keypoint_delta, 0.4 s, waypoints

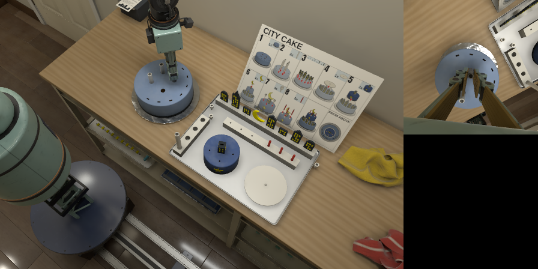R -129 903 742, -1 100 0, 23 0 -97, 15. Base. Camera 1044, -2 88 47, 100 3 0

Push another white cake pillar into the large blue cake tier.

R499507500502501496500501505 B500500500
